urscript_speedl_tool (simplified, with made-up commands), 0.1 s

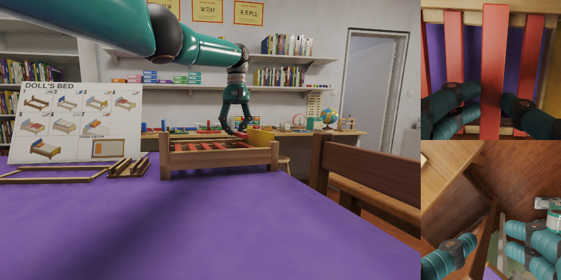R 401 -21 -24, 5 100 7, -56 9 -82, 25, tips 0 -22 145, 12 21 146, -12 21 147. L 82 54 577, -1 100 -1, 98 1 21, 14, tips 0 16 145, 12 -15 146, -12 -15 146. Base. Head 34 9. Camera 950, 0 15 99, 100 0 0

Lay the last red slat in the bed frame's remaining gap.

right: speedl(in_tool([0.000, 0.000, 0.000, 0.00, 0.00, 0.00]), a=5)
right: rq_move(204)
right: set_thumb([0.000, 0.000, 0.000])
right: set_index([0.000, 0.000, 0.000])
right: set_middle([0.000, 0.000, 0.000])
left: speedl(in_tool([0.001, 0.008, 0.062, 0.00, 0.00, 0.00]), a=5)
left: rq_move(255)
left: set_thumb([0.000, 0.000, 0.000])
left: set_index([0.000, 0.000, 0.000])
left: set_middle([0.000, 0.000, 0.000])
set_base([0.000, 0.000, 0.00])
set_head([0.00, 0.00])
